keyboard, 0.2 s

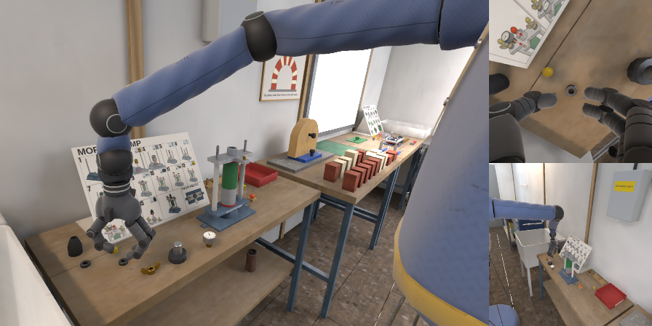R -283 493 612, 1 100 -1, 99 -1 -11, 41, tips 0 -33 159, 15 31 160, -15 31 160. Base. Camera 528, 3 33 94, 100 -9 0

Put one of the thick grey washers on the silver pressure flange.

> f6
